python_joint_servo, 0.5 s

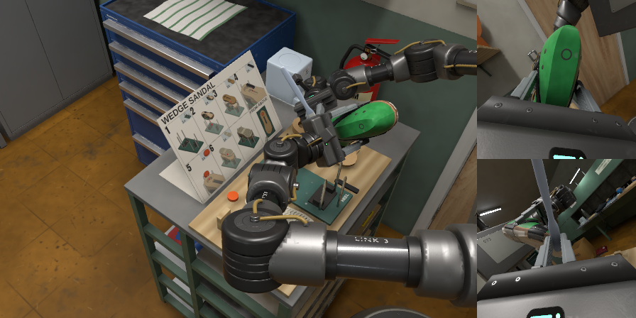R joints 57 30 -83 63 5 85 -75, 539 -101 304, -35 88 32, 69 47 -54, 17. L joints 87 30 -115 105 16 43 -147, 415 -35 398, -45 -89 -1, -63 33 -70, 72. Torso joints 877. Base. Camera 251 726 1096, 36 -56 -74, -85 -53 0
right.servo_j([0.992, 0.527, -1.447, 1.104, 0.082, 1.478, -1.311])
right.gripper.move(0.017)
left.servo_j([1.527, 0.516, -2.005, 1.824, 0.283, 0.745, -2.560])
left.gripper.move(0.072)
torso.move(0.877)
base.move(0.000, 0.000, 0.000)

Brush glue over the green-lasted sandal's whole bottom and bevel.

right.servo_j([1.296, 0.643, -1.717, 1.352, -0.013, 1.260, -1.269])
right.gripper.move(0.000)
left.servo_j([1.527, 0.518, -2.005, 1.829, 0.286, 0.744, -2.565])
left.gripper.move(0.063)
